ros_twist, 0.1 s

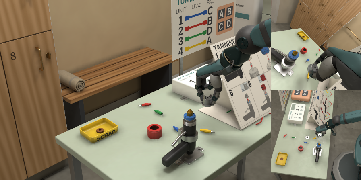R 485 82 165, 0 0 -100, 99 16 0, 11, tips 15 29 124, 15 66 125, 6 45 63. Camera -244 815 704, 75 -49 -44, -57 -82 -5

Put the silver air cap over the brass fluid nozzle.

twist: {linear: {x: -0.026, y: 0.152, z: 0.131}, angular: {x: 0.00, y: -0.02, z: 0.39}}
gripper: {position: 0.000}
thumb: {thumb_x: 0.000, thumb_y: 0.000, thumb_z: 0.000}
index: {index_x: 0.000, index_y: 0.000, index_z: 0.000}
middle: {middle_x: 0.000, middle_y: 0.000, middle_z: 0.000}
